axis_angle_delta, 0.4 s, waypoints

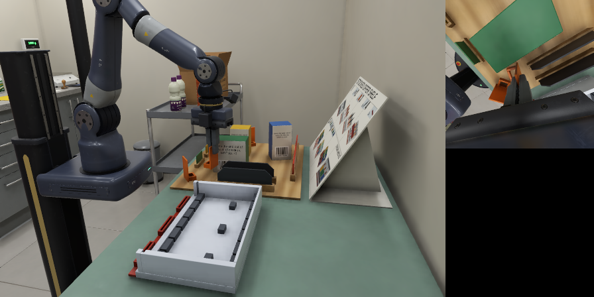R 456 -60 958, 0 0 -100, 95 -30 0, 3. Base. Camera 667 -911 1254, -20 93 -32, 98 20 -3

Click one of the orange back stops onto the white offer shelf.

position: 1.3 -7.8 3.8; rotation: 0.00 0.00 -1.00 33.6; gripper: 0.0
base: 0.1 0.0 0.0
